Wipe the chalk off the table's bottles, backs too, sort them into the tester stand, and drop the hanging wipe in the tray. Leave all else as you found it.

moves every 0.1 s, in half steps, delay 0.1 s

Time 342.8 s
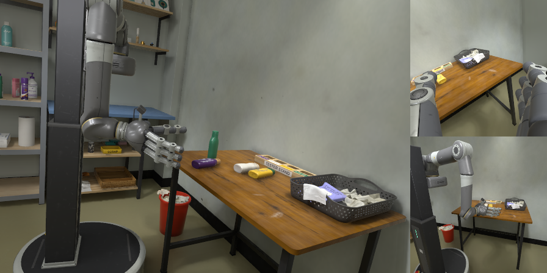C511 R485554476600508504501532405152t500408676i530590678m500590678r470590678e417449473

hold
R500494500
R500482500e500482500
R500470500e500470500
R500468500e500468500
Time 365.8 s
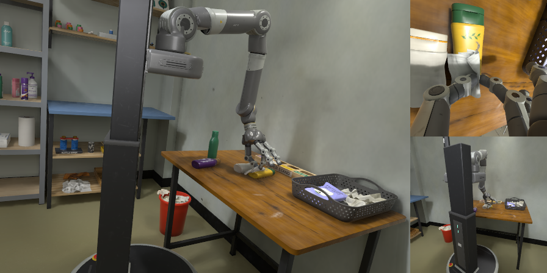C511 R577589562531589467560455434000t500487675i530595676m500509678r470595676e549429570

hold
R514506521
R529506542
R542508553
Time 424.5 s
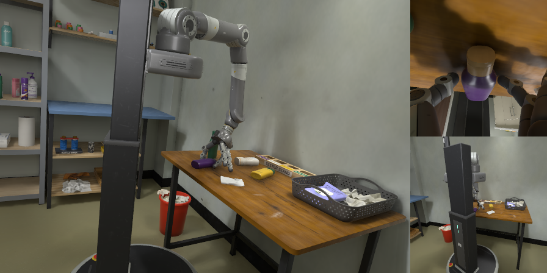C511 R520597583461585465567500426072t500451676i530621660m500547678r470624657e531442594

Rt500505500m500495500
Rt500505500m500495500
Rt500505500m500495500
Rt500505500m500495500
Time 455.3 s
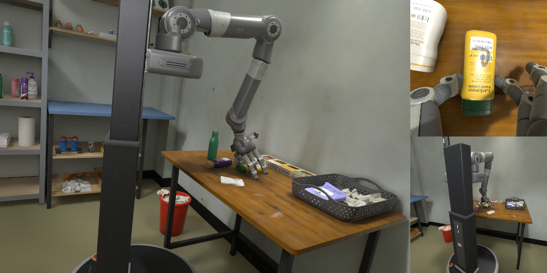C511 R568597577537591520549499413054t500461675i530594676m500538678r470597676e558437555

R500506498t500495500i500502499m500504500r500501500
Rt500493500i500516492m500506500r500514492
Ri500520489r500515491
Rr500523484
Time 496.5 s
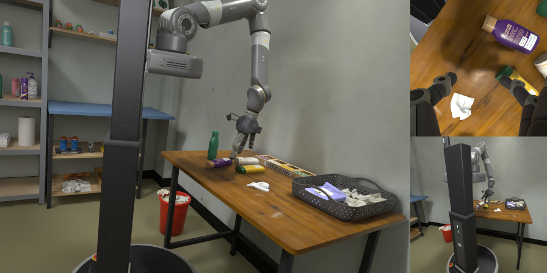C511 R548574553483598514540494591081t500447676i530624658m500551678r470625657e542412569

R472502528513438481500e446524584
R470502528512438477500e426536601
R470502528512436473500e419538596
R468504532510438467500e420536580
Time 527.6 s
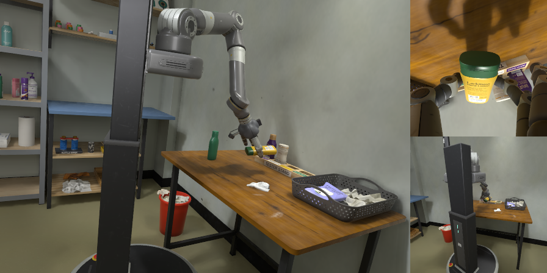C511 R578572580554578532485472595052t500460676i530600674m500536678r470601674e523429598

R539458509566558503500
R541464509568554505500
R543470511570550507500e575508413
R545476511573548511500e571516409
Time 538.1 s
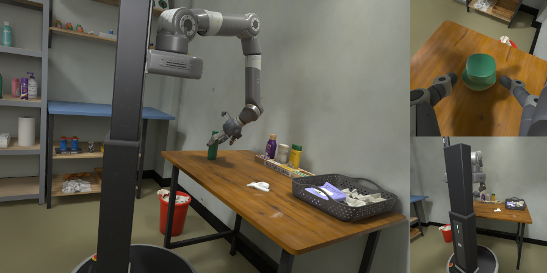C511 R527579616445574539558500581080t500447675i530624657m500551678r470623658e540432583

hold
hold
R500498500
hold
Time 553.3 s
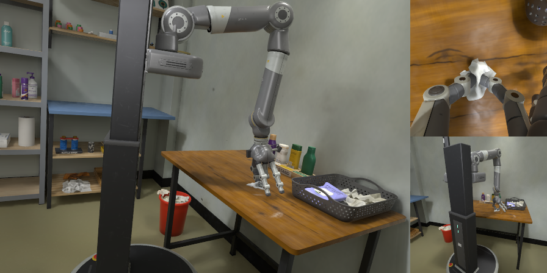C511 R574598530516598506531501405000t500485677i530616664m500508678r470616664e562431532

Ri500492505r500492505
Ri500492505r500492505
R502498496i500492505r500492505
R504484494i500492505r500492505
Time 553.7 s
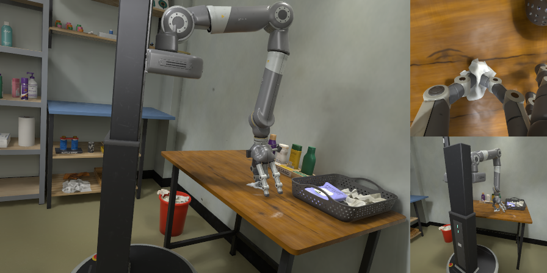C511 R574598530516598506531501405000t500485677i530607670m500508678r470606670e562431532

R510458497i500493504r500492504
R518432495500502498500t500517493m500477489
R531414492500506498500t500515494m500480491r500496502
R545404489500508496500t500513495i500498501m500483492r500496502
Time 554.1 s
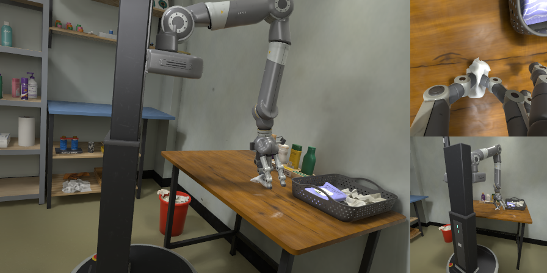C511 R577587529518598505530500404000t500485677i530599675m500508678r470597675e560422530

R561404486500510494500t500515494m500480491r500497501
R573410483500512494500t500517493m500477489
R586420480500514494500t500519492m500474487
R596434479501514492500t500517493m500477489
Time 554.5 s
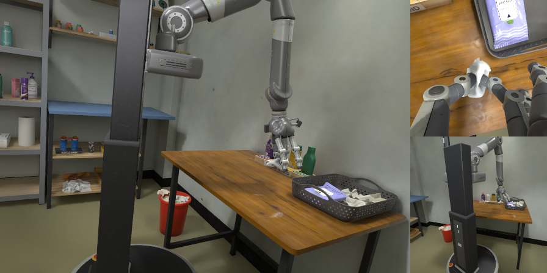C511 R592566525523597504521499402000t500485677i530598675m500508679r470594677e552404523

R604448480501514492500t500512495i500499500m500484493r500499500
R608462476501516492500
R612480474503516490500i500499500r500501500
R612496476503516488500i500498501r500501500e522540476
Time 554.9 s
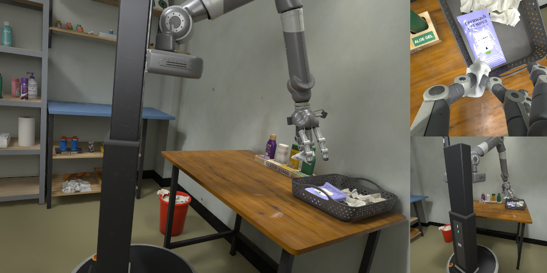C511 R615555520529596501509499400001t500485677i530597676m500509679r470593677e550400517

R610516476503514490500t500513495m500482492e529556482
R604536478501512490500t500515494m500479490e537574493
R588552482501510490500t500517493i500499500m500477489e536580499
R569562487501508492500t500519492m500474487
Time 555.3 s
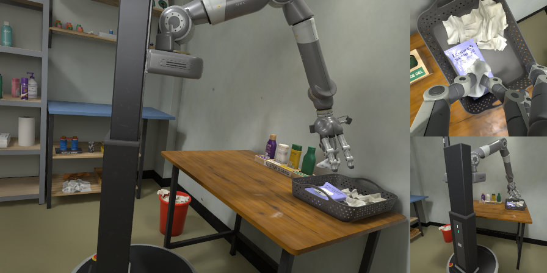C511 R639560515535594499499500400000t500485677i530595677m500509679r470594676e556413512

R549562490500506494500t500521491m500471485
R531556494t500522490m500469483
R516544497
R506530500
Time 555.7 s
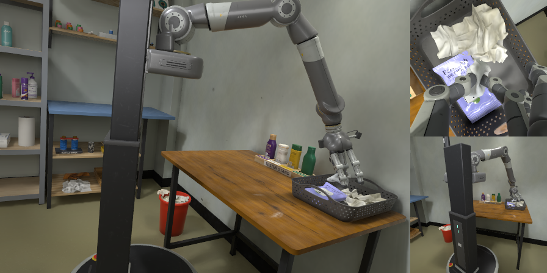C511 R649573512537593499495500400000t500485677i530594676m500509679r470594676e562429511

R502516500t500519491m500473486
Rt500514494i500499500m500481491r500499500
Rt500512495m500484493
hold
Ri500501500r500501500
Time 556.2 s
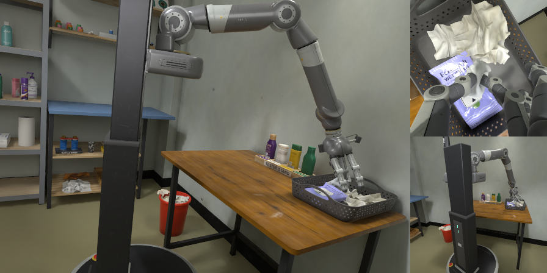C511 R650576512538593499495500400001t500485677i530593677m500509679r470593677e563433512

Rt500507497i500505498m500489495r500505498
Rt500492499i500514493m500507499r500517491
Rt500477499i500525485m500526499r500519489
Rt500476500m500531500r500521486
Rt500478499i500516489m500526500r500518487
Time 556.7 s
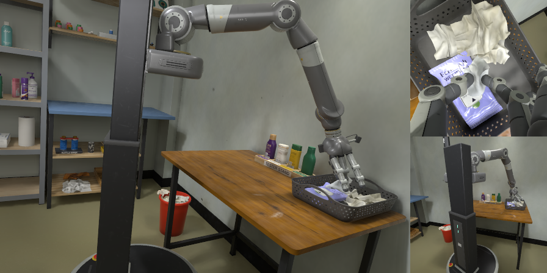C511 R650576512538593499495500400024t500474676i530612667m500522678r470610668e563433512

Rt500487500i500509492
Rm500505500
Rt500497500
Ri500505496
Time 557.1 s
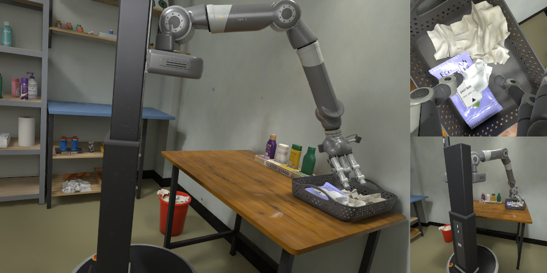C511 R650576512538593499495500400059t500458676i530620661m500540678r470625657e563433512

Ri500505496
R500498500
hold
R500496500
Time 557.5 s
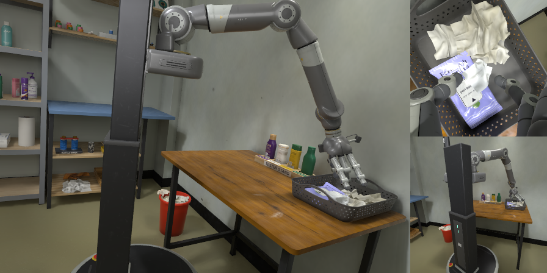C511 R650576512538593499495500400060t500457676i530624658m500541678r470625657e563433512

R500496500
R498492500
R496490500
R496482500
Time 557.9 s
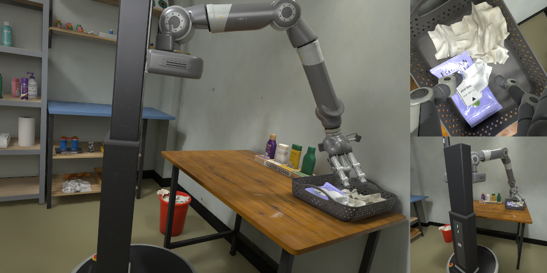C511 R649574512538593499495500400060t500457676i530625657m500541678r470625657e563432512

R492472501
R484460501
R478450500
R470444502
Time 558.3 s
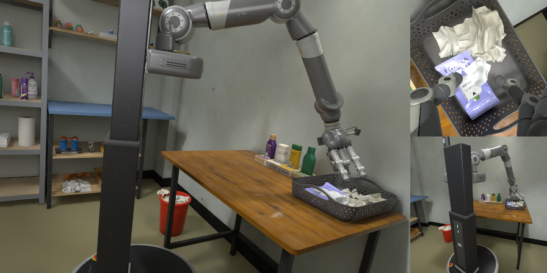C511 R647569512538593498495500400060t500457676i530625657m500541678r470625657e561426512

R460438503
R450436502
R440434502
R434432501
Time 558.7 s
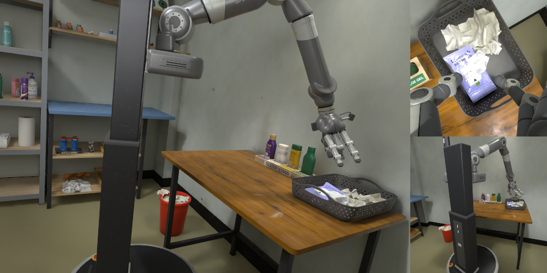C511 R637553513538592498495500400060t500457676i530625657m500541678r470625657e555410513

R432432503
R436438503
R444446502
R458458503
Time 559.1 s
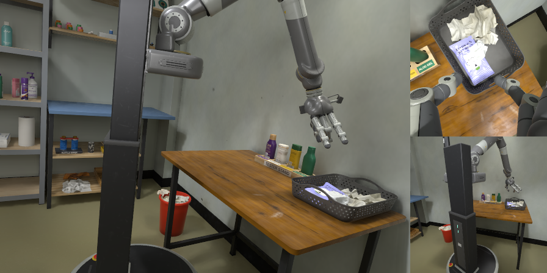C511 R622539513538592498495500400060t500457676i530625657m500541678r470625657e544393515

R474472502
R486486501
hold
hold
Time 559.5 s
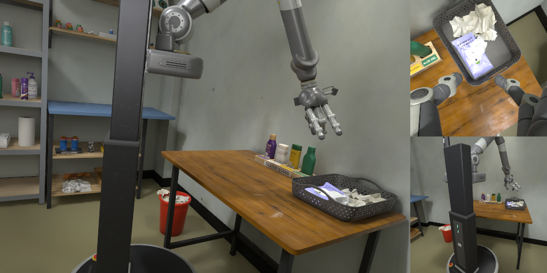C511 R617533514538593498495500400060t500457676i530625657m500541678r470625657e538386515

hold
hold
hold
hold
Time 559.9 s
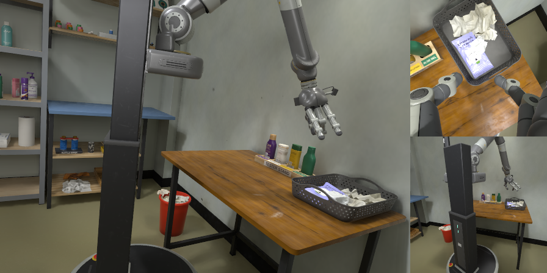C511 R617533514538593499496500400060t500457676i530625657m500541678r470625657e538386515

hold
hold
hold
hold
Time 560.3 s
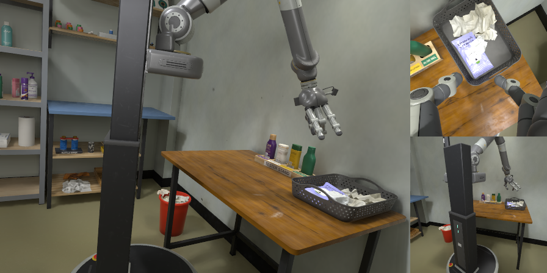C511 R617533514538593499495500400060t500457676i530625657m500541678r470625657e538386515

done
